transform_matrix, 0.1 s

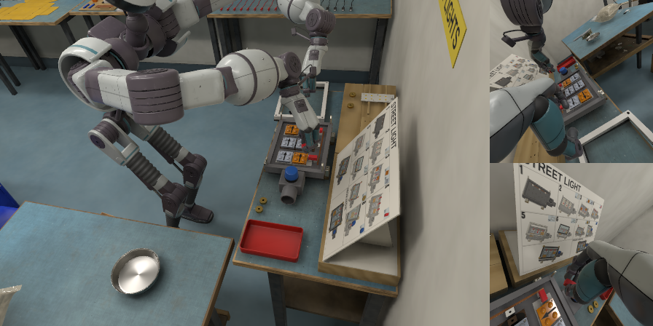R 759 -85 972, 1 -1 -100, 67 -75 1, 8, tips 22 44 153, 34 71 155, 10 73 154. L 683 216 960, 0 -2 -100, -15 99 -2, 30, tips 24 -23 133, 24 -93 135, 8 -54 93. Base. Camera 995 -906 1769, -35 61 -71, 91 39 -12
right matrix: 0.747 0.665 0.007 0.759 0.665 -0.747 -0.013 -0.085 -0.004 0.014 -1.000 0.972; gripper: 0.008; thumb: 0.022 0.044 0.153; index: 0.034 0.071 0.155; middle: 0.010 0.073 0.154
left matrix: -0.989 -0.148 0.002 0.683 -0.148 0.989 -0.018 0.216 0.001 -0.019 -1.000 0.960; gripper: 0.030; thumb: 0.024 -0.023 0.133; index: 0.024 -0.093 0.135; middle: 0.008 -0.054 0.093
base: 0.000 0.000 0.000

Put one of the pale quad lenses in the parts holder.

right matrix: 0.600 0.800 0.002 0.757 0.800 -0.600 -0.005 -0.146 -0.002 0.005 -1.000 0.973; gripper: 0.000; thumb: 0.025 0.069 0.143; index: 0.031 0.058 0.150; middle: 0.008 0.061 0.149
left matrix: -0.989 -0.149 0.003 0.678 -0.149 0.989 -0.019 0.151 0.000 -0.020 -1.000 0.960; index: 0.025 -0.093 0.135
base: 0.000 0.000 0.001
